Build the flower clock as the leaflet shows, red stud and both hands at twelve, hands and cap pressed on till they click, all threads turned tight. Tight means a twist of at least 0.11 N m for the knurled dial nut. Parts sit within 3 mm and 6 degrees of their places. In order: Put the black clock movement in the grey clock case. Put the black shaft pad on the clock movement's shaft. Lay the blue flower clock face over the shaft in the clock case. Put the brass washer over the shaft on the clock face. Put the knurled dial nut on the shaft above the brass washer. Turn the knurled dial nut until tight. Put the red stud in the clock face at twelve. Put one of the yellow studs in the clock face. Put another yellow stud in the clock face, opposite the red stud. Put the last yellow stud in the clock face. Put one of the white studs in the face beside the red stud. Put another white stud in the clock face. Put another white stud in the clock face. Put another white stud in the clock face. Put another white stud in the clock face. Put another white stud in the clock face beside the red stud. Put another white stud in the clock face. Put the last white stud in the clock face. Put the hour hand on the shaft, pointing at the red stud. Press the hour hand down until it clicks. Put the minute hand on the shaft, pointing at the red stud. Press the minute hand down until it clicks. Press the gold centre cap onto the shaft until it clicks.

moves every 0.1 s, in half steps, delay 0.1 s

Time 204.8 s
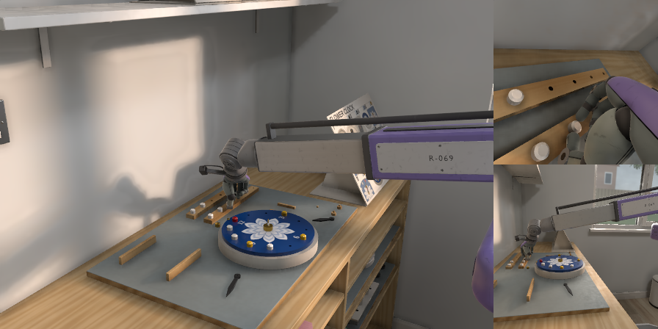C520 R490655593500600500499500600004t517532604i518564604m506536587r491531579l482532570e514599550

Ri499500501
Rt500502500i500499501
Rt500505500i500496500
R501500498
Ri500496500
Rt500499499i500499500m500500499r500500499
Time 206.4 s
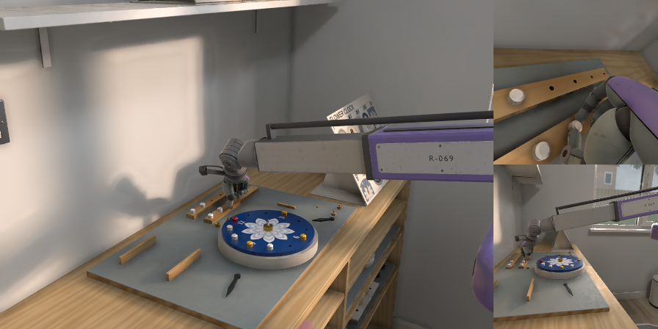C520 R490655593500600500499500600000t517535604i518561604m507535581r491530574l482532566e514599550

R500482500
R503478499
R503474499501500498500
R505464496
R507454490500502500500
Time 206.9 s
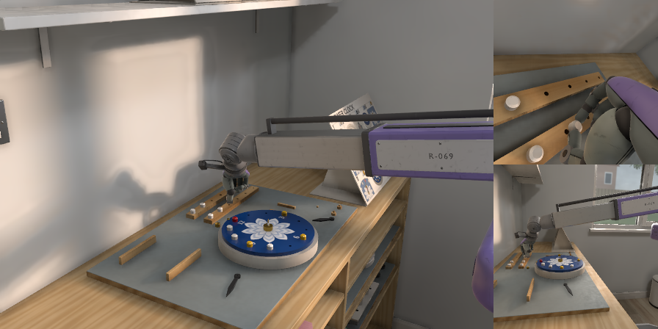C520 R490650593500600500499500600000t517535604i518561604m507535581r491530574l482532566e514596550

R519448467500506500500
R530448443500512500500
R541454424500516500500
R547464414500518500500
R549474408500518500500
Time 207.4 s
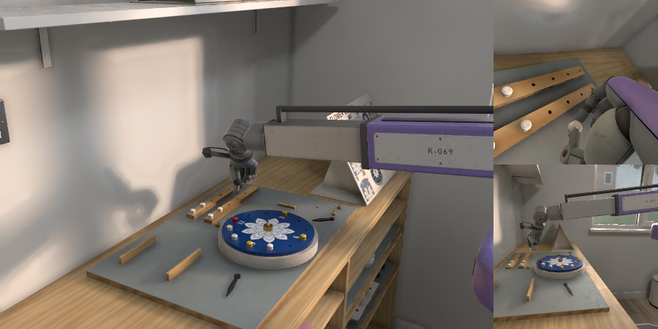C520 R497638580500600500508500600000t517535604i518561604m507535581r491530574l482532566e518585539

R550480406498518499500
R551486404498518499500
R551490404498520499500
R550494406498520499500t500501500
R551496404498520499500
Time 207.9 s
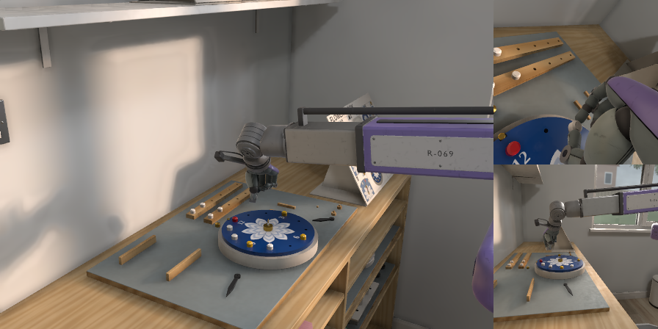C520 R509634556500600501525499597000t517535604i518561604m507535581r491530574l482532566e527581517

R551500404498520499500
R551506404498520499500
R549510403498518499500
R550516406498518499500
R545522417498518499500
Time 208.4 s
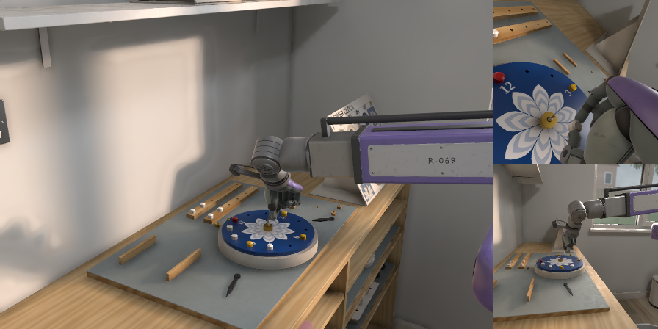C520 R522636531500600501540499591000t517534604i518561604m507535581r491530574l482532566e536581496

R539528430498516499500
R525532454498510499500
R514532476
R506522492
hold
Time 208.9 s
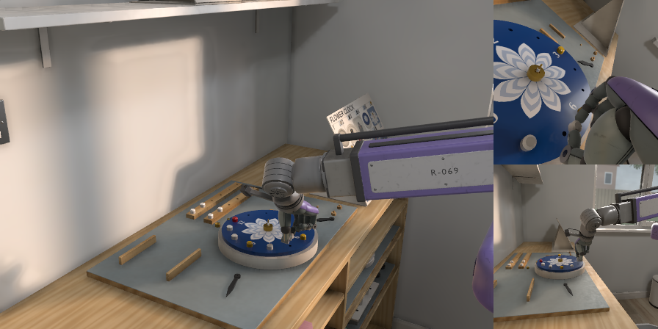C520 R529643518500600501549499587000t517534604i518561604m507535581r491530574l482532566e542587484

hold
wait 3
R501500503
hold
hold
hold
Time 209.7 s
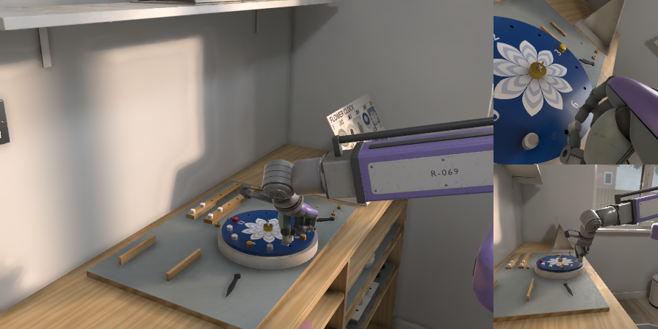C520 R529644518500600500549500587000t517534604i518561604m507535581r491530574l482532566e541588484

R503504499
R503510499
R503510499
R503508502
R503508502
R502506501
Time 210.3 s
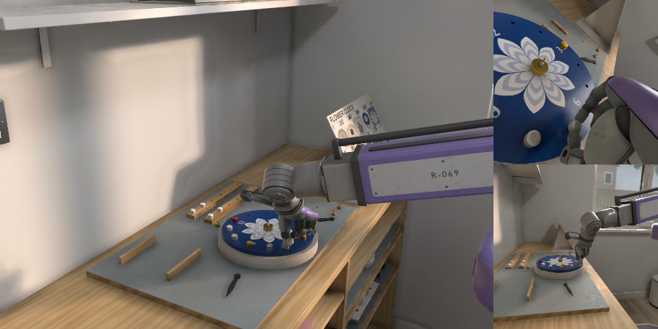C520 R529646518500600500549499587000t517534604i518561604m507535581r491530574l482532566e542589484

R503504499
R502502501
hold
hold
hold
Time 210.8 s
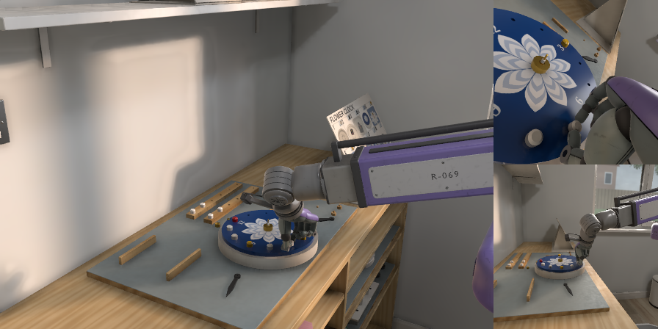C520 R529647518500600500549499587000t517534604i518561604m507535581r491530574l482532566e542591484

R503500499t501500500i500499500r500500499
Rt500500499i500500499r500500501
Rt500499500i500501500r499500500
R500496500r500500499
R500492500t500498500i500501500r500500499
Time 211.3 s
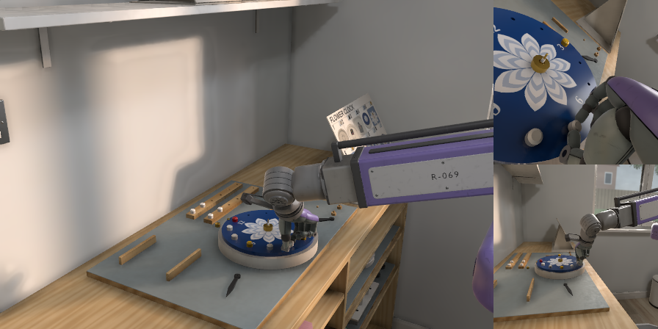C520 R529647518500600500549499587000t518534604i518562604m507535581r491530575l482532566e542591484

R502486501i500502500
R502480501t500498500
R501474503m500501502r500500501l500500502
R496468509500498500500m500501503r500501502
R486462522500494500500r500501503l500501502
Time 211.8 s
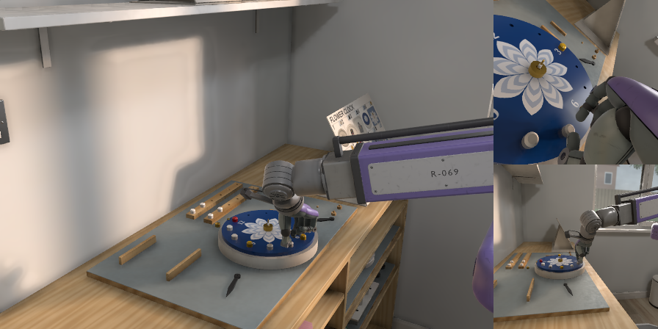C520 R529643518500600500549500587003t518531604i518564604m507535582r491530575l482531566e542588484

R466466545500486500500i500500501m500501503l500501502
R446474567500480500500l500501502
R431482586500474500500m500501502l500500502
R425488596501470503500
R421492601501468503500
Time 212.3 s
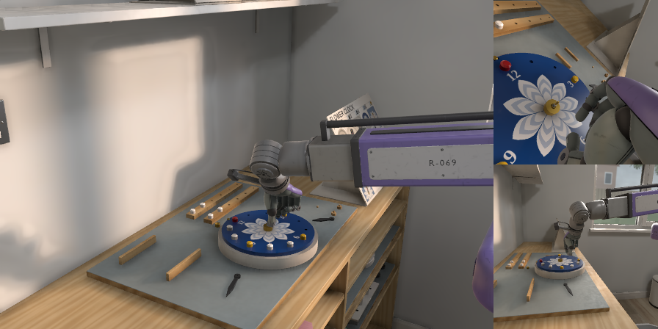C520 R518636531501600500536500593004t518531604i518564605m507536586r491531578l482532569e534582494

R421496601502468501500
R421500601502468501500
R420502603501468503500
R420506600501468503500
R422510600501468503500
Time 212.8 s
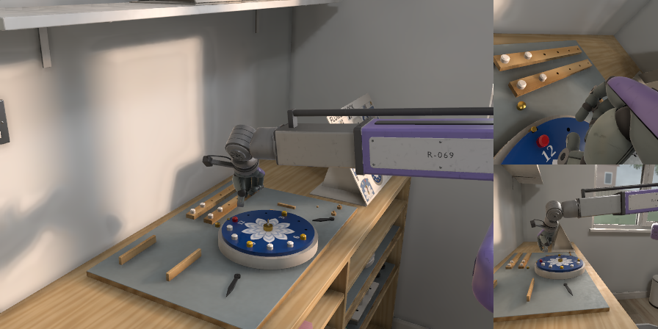C520 R497636557501600499509501600004t518531604i518564605m507536586r491531578l482532570e520582517

R422516600502468504500
R423522598502468504500
R429532590501472503500
R439538577501476503500
R460544553502484504500
